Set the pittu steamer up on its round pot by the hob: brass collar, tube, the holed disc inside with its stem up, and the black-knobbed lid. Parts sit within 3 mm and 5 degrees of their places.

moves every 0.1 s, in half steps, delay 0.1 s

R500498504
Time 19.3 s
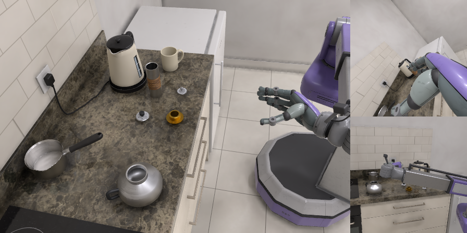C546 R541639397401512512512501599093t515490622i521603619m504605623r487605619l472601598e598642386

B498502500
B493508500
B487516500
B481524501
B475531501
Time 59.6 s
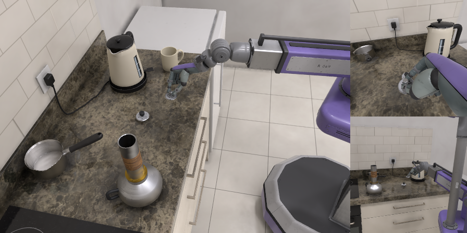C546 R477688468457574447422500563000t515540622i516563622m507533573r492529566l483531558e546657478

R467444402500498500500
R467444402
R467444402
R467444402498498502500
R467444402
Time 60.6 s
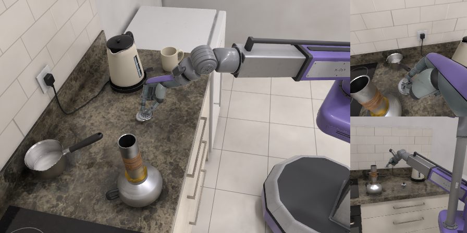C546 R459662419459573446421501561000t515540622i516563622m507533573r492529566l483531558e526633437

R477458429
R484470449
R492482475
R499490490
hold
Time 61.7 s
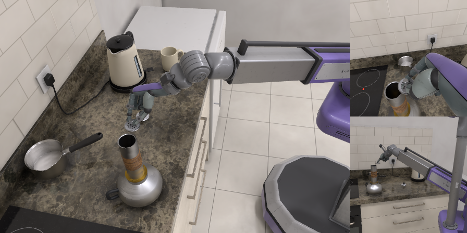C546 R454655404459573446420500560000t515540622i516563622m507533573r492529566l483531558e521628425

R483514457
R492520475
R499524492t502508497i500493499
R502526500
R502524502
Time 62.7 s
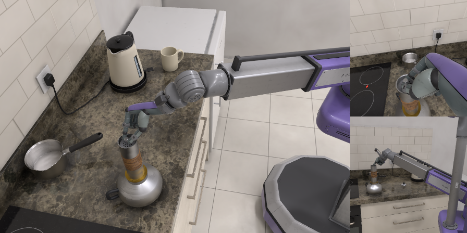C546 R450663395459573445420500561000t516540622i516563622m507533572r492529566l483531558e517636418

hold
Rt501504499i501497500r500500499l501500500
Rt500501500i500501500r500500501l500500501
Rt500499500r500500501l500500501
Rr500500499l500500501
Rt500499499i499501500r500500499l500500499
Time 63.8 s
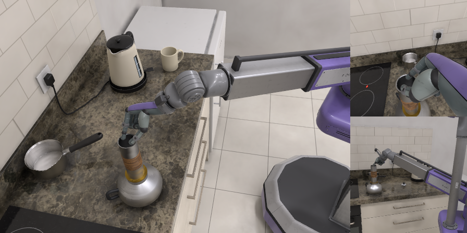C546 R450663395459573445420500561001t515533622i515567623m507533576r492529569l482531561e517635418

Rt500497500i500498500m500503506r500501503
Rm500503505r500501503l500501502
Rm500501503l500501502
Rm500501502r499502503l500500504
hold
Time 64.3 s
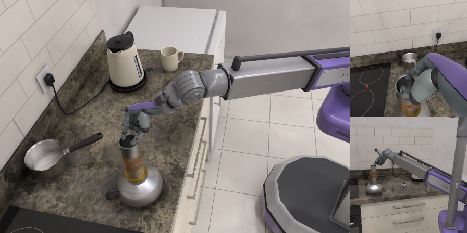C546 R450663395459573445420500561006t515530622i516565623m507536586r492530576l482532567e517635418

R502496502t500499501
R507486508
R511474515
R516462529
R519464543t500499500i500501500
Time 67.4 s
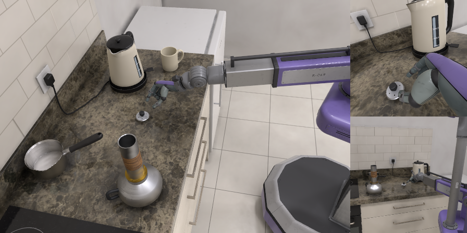C546 R455718489438564455442500581018t515522622i516573623m507536587r491532578l482532570e529687489

R470522474
R462530469
R466528472
R477522482500502500500
R491510491
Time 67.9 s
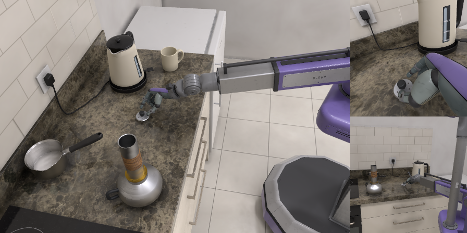C546 R447724483438564455441500581018t515522622i516573623m507536587r491532578l482532570e522692484

hold
hold
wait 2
Rt500505500i499498500
R500498500t500507500i499497500
Ri500497500
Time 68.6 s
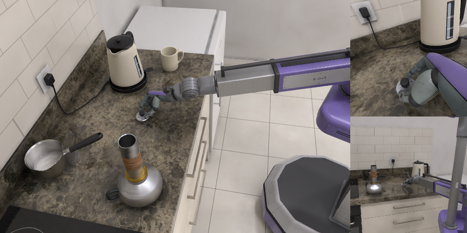C546 R446725482437564456442500582017t515523622i515573623m507536587r491532578l482532570e521693483

Rt500505500i500496500
Rt500505500i500496500
Rt500505500i500495500
Rt500505500i501495500
Rt500502499i501495499
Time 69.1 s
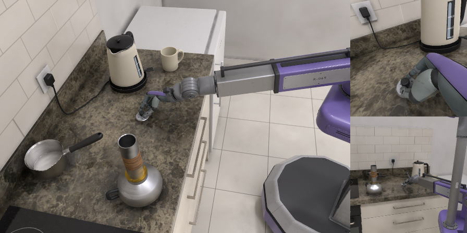C546 R446725482437564456442500582005t515532622i515566623m507536587r491532578l482532570e520693483

Rt500503499i500497500
Rt501508497i501492499m500499497r500499497l501500498
Rt501512496i501489498m500498496r500499496l502499496
Rm500498496r500499496
R502490500t501512496m500498496r500499496l502500496
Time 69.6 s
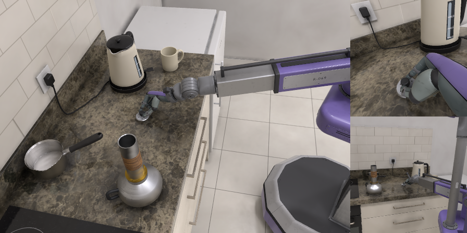C546 R446725482437564456442500582002t515533622i515564622m507535584r491531576l482531567e520693483

R504478500m500498496r500499496l502500496
R503460490m500499496r500499496l501499496
R506440473500498500500m500499496r500499496l501499496
R506426451500496500500m500499496r500499496l500499496
R509418433500494502500m500499496r500499496
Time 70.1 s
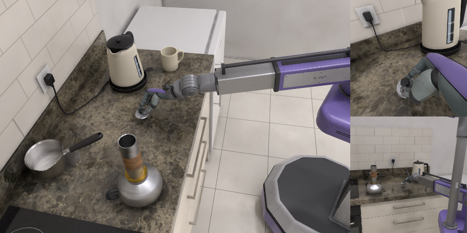C546 R446719479437564455442500581001t515533622i515564622m507533578r491529571l484530561e521688481

R508418421500492502500m500499496r500499496l500501498
R510418415500492500500m500499496r500500496
R510418415500492500500
R510418415498492500500t502512496m500500497r500500497
R510418417498492500500
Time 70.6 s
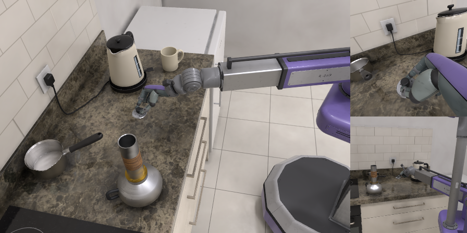C546 R448698459440564452437499578000t515533622i515564622m507532572r492529566l483531557e522668465

R510418415500492500500
R508418415500492502500
R508418415500492502500
R510420415500492500500
R510418415500492500500
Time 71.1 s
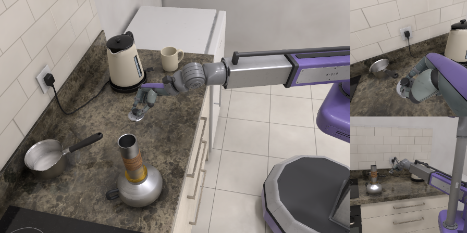C546 R449681440443564449433499574000t515533622i515564622m507532570r492528566l483531557e523655452

R510418415498492500500
R510418415498492502500
R510424419498492500500
R509426425500494500500
R508440439500494500500
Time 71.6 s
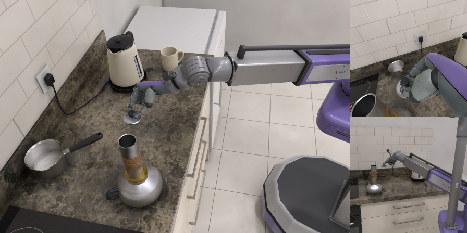C546 R451660417447564445428500569000t515533622i515564622m507532570r492528566l483531557e523636434

R505456458
R502474478
hold
hold
hold
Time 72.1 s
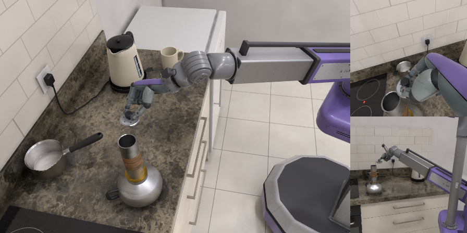C546 R452652409448564444427500568000t515533622i515564622m507532570r492528566l483531557e523630429

R501500490
R500500476
R497502454
R494504442498500502500
R492510444
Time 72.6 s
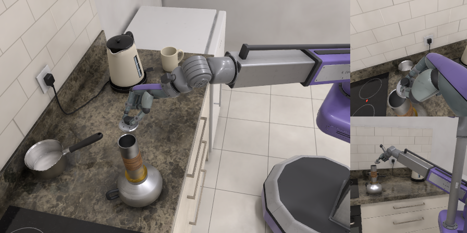C546 R451653403448564444427500568000t515533622i515564622m507532570r492528566l483531557e522631425

R495516460
R499522480
R502526494
R502524500
R502518502
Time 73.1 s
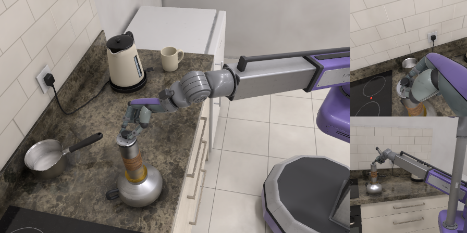C546 R450659396447563443427500568000t515533622i515564622m507532570r492528566l483531557e521635418

hold
R502502502
hold
hold
Rt501506498i500495499l501500500
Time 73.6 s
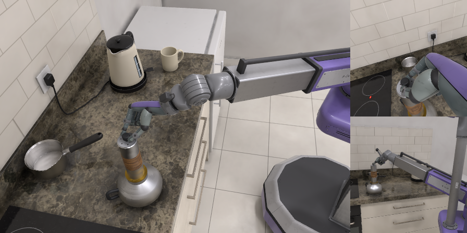C546 R450661396447563443427500568001t515532622i515565623m507532570r492528565l483531557e521638418

Rt499500500i500499500r500500499l500500499
Rt500499500i500501500r500500501l500500501
Rt500499500r500500501l500500501
Rt500499500i500501500r499500500
Rt500499500r500500499
Rt500495500i499505500m500500501r500501500l500500501
Rt500492500i500508500m500500506r500501504l500500502
Ri500506500m500502510r500501506l500500509
Ri500502500r500501507l500500506
Rt500499500m500501504r500501503l499501509
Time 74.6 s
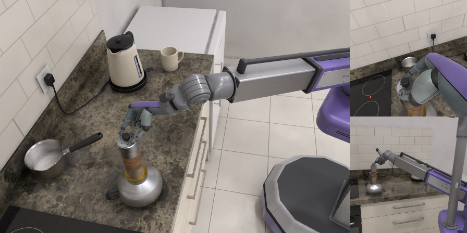C546 R450661396447563443427500568013t515524622i515572623m507532576r492529570l483531560e521638418

Rm500501503r500501503
Rm500501503r500501503l500501505
Rr500501503
Rm499501503l500501502
Rm499501503
Rm500501503
R504496502m500501502
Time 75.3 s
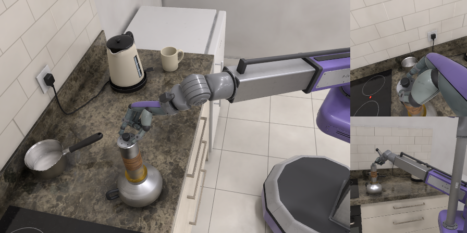C546 R450661396447563443427500568016t515523622i515572623m506535585r492531578l482532570e521638418

R506488506
R511476513m500501501
R520458527
R529444542
R539446565
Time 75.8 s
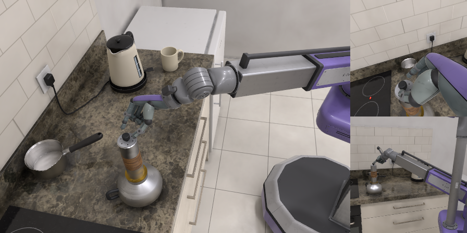C546 R453654400447563443427500568017t515523622i515572623m506536587r492531578l482532570e524632422

R542456583
R543468589
R536474584
R527480562
R517486541
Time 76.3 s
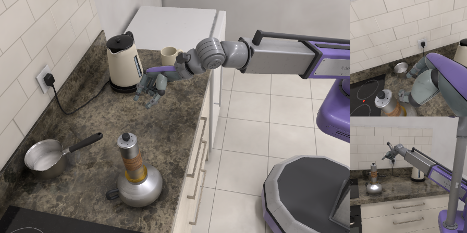C546 R462646419447563443427500568017t515523622i515572623m506536587r492531578l482532570e533626438

R509492517
R505496508
R502498504
hold
hold
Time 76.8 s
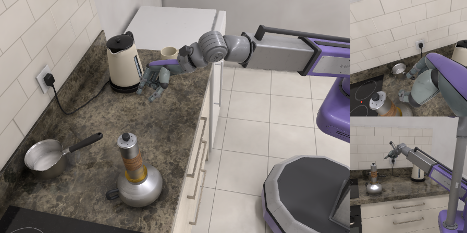C546 R463645421447563443427500568017t515523622i515572623m506536587r492531578l482532570e534626440

hold
hold
hold
hold
hold
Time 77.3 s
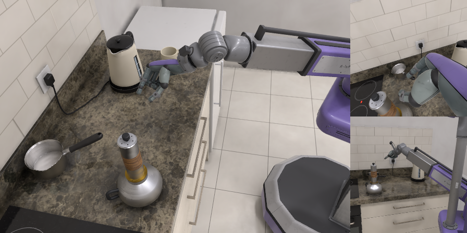C546 R463645421447563443427500568017t515523622i515572623m506536587r492531578l482532570e534626440

done
